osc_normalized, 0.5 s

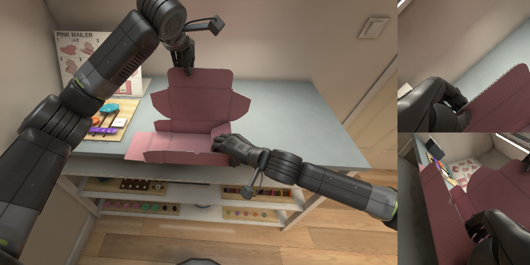R 453 -69 910, 41 18 -89, 56 72 41, 59, tips 16 8 125, 21 83 125, 4 82 125, -12 80 122, -27 79 109. L 591 55 1141, 9 -1 -100, -99 12 -10, 0, tips 18 -46 120, 21 -57 124, 4 -57 124, -12 -55 122, -28 -69 109. Base. Head 2 45. Camera 83 3 1410, 69 3 -72, 4 -100 0

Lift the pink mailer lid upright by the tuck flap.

[0.049, -0.045, 0.010, -0.039, 0.105, 0.459, -0.50, -0.003, -0.020, 0.000, 0.000, 0.029, 0.001, 0.000, 0.049, 0.000, -0.005, 0.077, 0.001, -0.001, 0.065, -0.003, 0.005, -0.002, -0.002, 0.000, 0.000, 0.000, 1.00, 0.000, 0.000, 0.000, 0.000, 0.000, 0.000, 0.000, 0.000, 0.000, 0.000, 0.000, 0.000, -0.001, 0.019, -0.006, 0.000, 0.000, 0.000, 0.000, 0.000]
